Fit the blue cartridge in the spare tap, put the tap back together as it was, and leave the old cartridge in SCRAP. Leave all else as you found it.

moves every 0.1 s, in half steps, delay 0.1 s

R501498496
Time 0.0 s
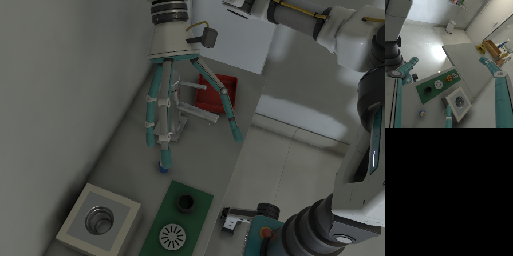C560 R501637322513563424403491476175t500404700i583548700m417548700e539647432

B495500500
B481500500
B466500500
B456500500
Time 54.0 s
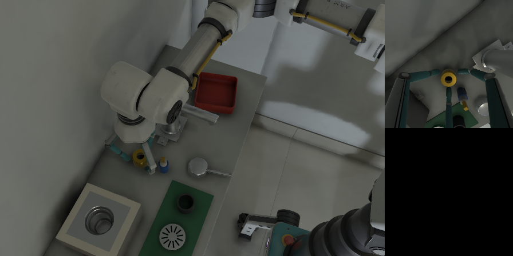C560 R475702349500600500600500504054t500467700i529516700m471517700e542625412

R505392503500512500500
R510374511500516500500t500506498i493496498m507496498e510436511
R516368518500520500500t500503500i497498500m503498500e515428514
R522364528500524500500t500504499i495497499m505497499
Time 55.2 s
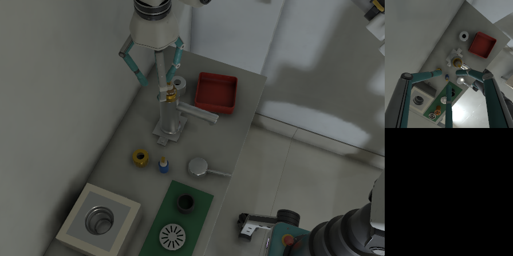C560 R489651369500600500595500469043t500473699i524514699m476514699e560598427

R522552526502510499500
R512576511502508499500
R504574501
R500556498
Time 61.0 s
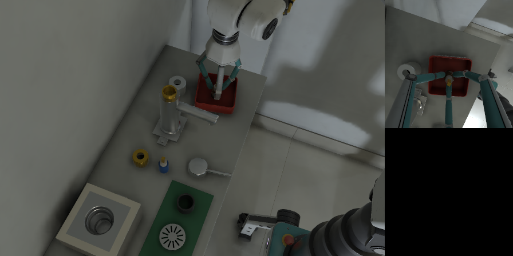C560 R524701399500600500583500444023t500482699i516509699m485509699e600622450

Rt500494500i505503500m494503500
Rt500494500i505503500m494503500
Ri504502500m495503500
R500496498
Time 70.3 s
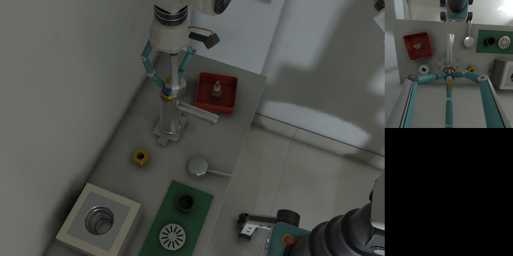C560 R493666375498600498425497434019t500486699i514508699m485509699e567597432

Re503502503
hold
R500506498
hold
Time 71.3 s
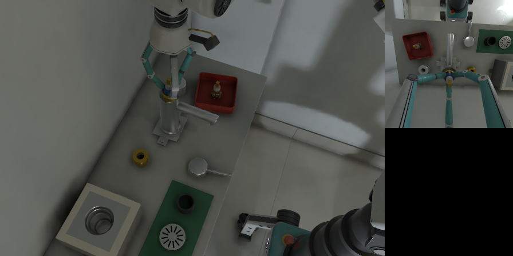C560 R493666375498600498425497434023t500484699i516509699m484510700e567596432

Rt500498500i502501500m498501500
R503498497t500492500i506504500m494503500
Rm495502500
Rt500494500i504502500
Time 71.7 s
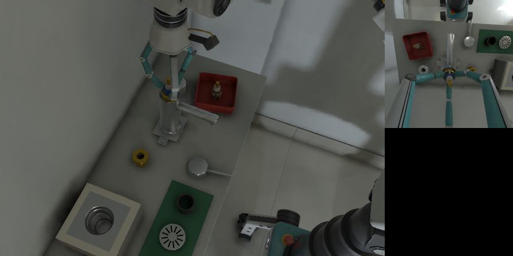C560 R493666375498600498425497434036t500476699i521513699m479513700e567596432

hold
R501484496t500494501i505502500m495503500
R501464496t500489500i509505500m491505500
R501442496
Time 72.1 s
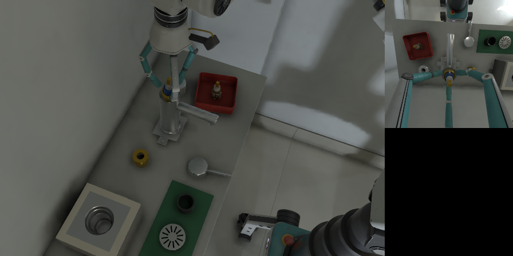C560 R493664375498600498425497434048t500469700i527515699m474515700e567596432

R501428496t500495500
R495424488500490500500e496468484
R486428474500476500500e484466473
R467444449502456500500
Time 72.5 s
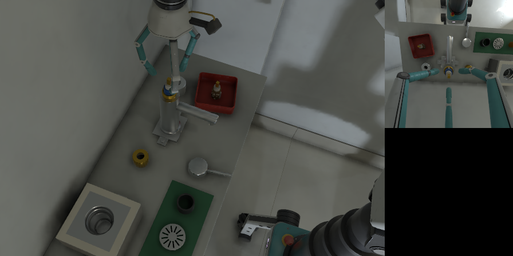C560 R492651373498600498430497429059t500464700i531518699m469518700e567590429

R452466426502436500500
R444496416502422500500
R446524419502416500500
R454548429502412500500e438534452
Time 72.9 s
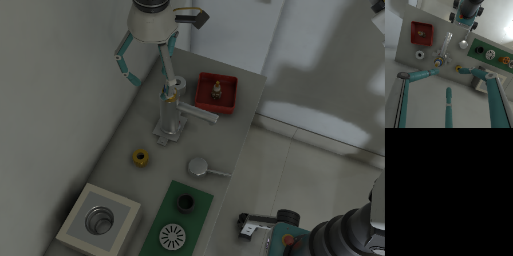C560 R483651360499600498466498406059t500464700i531518699m469518700e556590420

R461562441502412500500
R470572454502410500500
R477580461502410500500
R482586471501410502500
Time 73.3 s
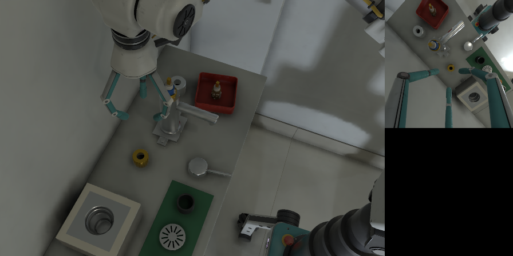C560 R478662353500600499510499400059t500464700i531518699m469518700e548598414

R486590474501410502500e476558490
R489596479502410500500e480556491
R492600484502412500500e483560494
R495604486502418500500e486562497
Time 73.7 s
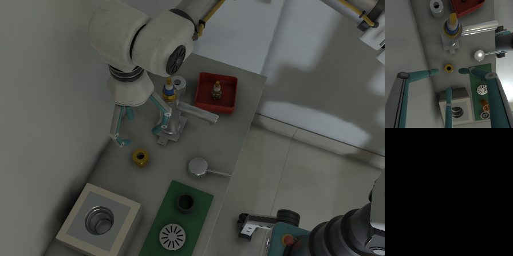C560 R475680350500600500562500422059t500464700i531518699m469518700e544607412

R496600491500428500500e492558500
R500582492500446500500
R501558496500466500500
R501532496500482502500
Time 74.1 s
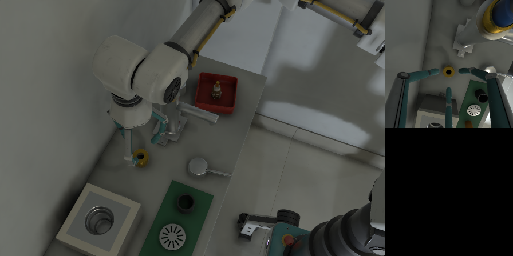C560 R475693349501600500582499443059t500464700i531518699m469518700e542615411

R500516498
R500506498500496500500
hold
hold
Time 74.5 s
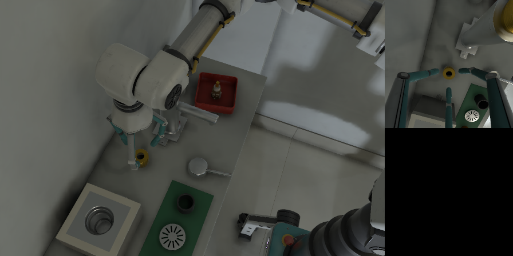C560 R475694349500600500584500446059t500464700i531518699m469518700e542617412

hold
R503514497
R503530497501500502500
R503548497
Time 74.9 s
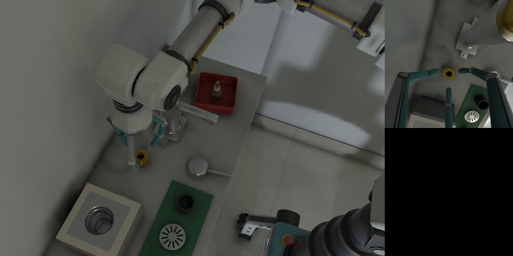C560 R475696349500600500584500446059t500464700i531518699m469518700e542618411

R501550496
R501542496500500500500
R501530496
R500516498
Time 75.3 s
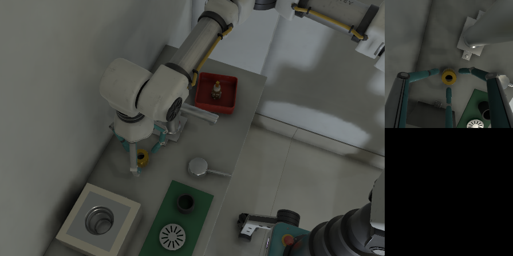C560 R475704349500600500584500446059t500464700i531518699m469518700e542622411

R502506499
R502502499
hold
hold
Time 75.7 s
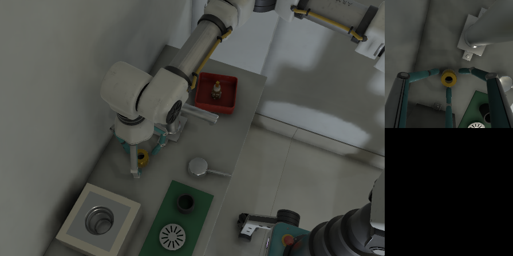C560 R475705349500600500584500446059t500464700i531518699m469518700e542623411

R500498498t500503500i498499500m503499500
Rt500509500i493496500m508496500
Rt500512500i490494500m511494500
Rt500501500i498499500m502499500
Rt500507498i491495498m509495498
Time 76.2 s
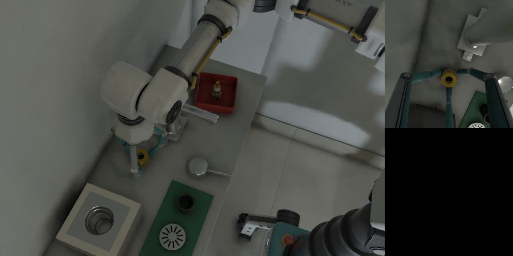C560 R475705349500600500584500446040t500474700i524513699m477513700e542623411

Rt500514496i483490495m517490494
Rt500522494i474485491m526485491
Rt500521494i474485491m526485490
Rt500520494
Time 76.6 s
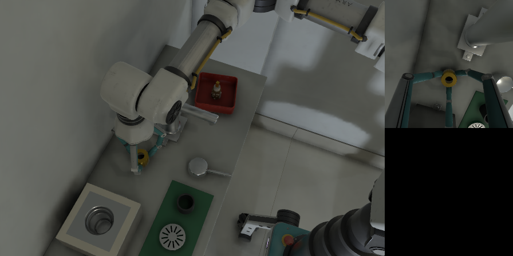C560 R475705349500600500584500446035t500476698i521512699m480512699e542623411

hold
hold
R502476499500498500500i475485490
R502454499500494500500
R502420499500482500500e503456503
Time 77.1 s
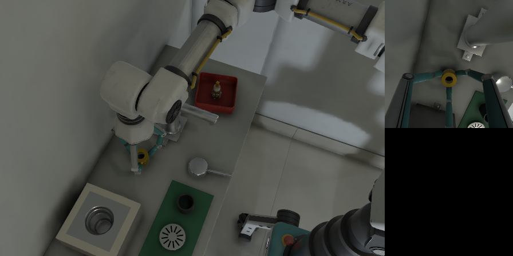C560 R475703349500600500585500447035t500477698i521512699m480512699e542622412

R504394499500468500500
R507374504502452500500
R510364509500440500500
R516362518500430500500
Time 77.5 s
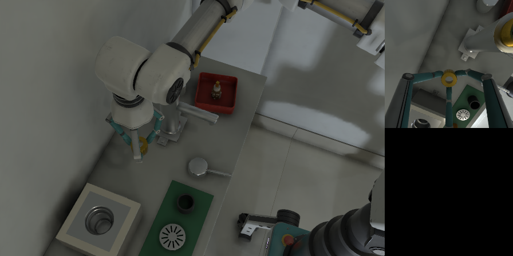C560 R476685350500600500595501468035t500477698i521512699m480512699e543612412

R520362526500424498500e523442516
R528366536502420499500e530440522
R536372546502420499500
R547386561500422500500
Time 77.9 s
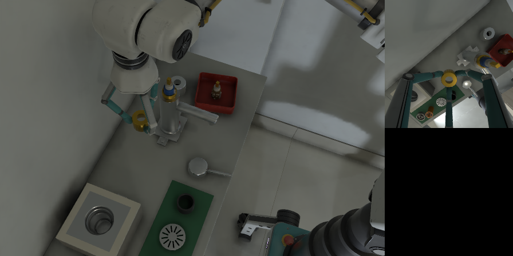C560 R480660357500600501599500517035t500477698i521512699m480512699e548602416

R556404575500428500500
R560432583500438500500
R559456580500450498500e562498558
R547482561500466498500e549500545
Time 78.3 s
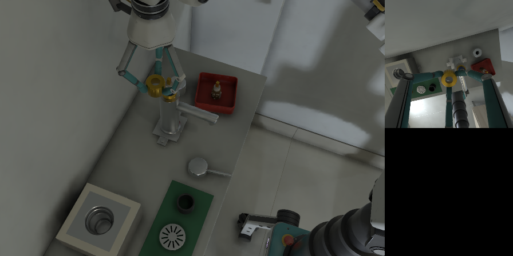C560 R490649370499600500587501549035t500477698i521512699m480512699e558600425

R532496539500480498500e534506531
R518502519e517506516
R508502508
hold
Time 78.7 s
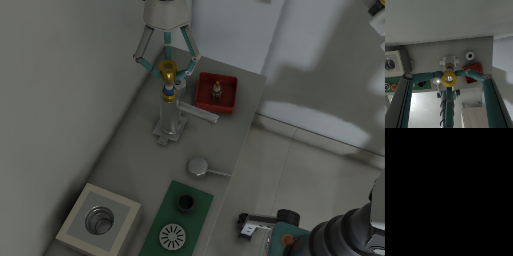C560 R493650374500600500584500554035t500477698i521512699m480512699e562600429

R502498499
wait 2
R503508497502498500500
R503520495
R503532495
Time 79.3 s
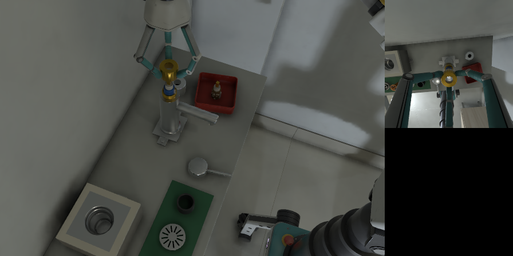C560 R493651374500600500584500555035t500477698i521512699m480512699e562601430

R501534496
R501534496
R500534498
R502536499
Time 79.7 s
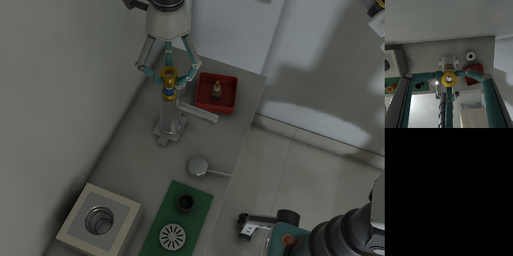C560 R493657374500600501584500555035t500477698i521512699m480512699e562604430

R502534499
R503532497
R501532496e503512505
R501526496
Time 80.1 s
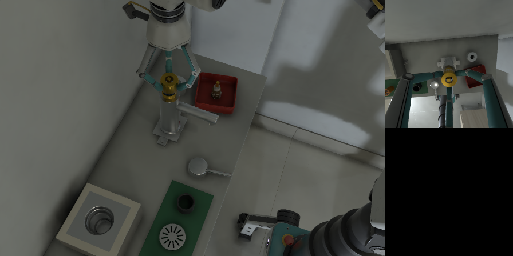C560 R493664374500600501584500555035t500477698i521512699m480512699e562607431

R500520498
hold
hold
hold
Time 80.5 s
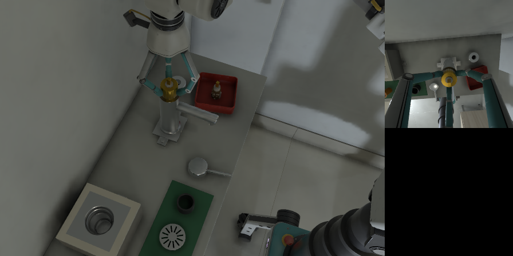C560 R493666374500600501584500555035t500477698i521512699m480512699e563608432

R502502499500506500500t500528490i464478483m535480484
R502502499500520500500t500531489i460477481m539478482
R500502500500560500500t500532488i460476480m539478481
R500502500500602500500i459476480m539477481
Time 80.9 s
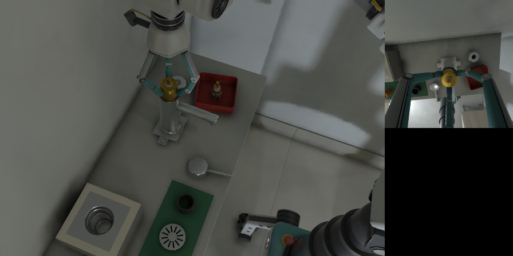C560 R493666374500600500589500545034t500477698i521512699m481513698e563608432

R502502500500632500500e506486501
R502502500500646500500i458476480m539476481
R502502500500652500500
R502502499500654500500
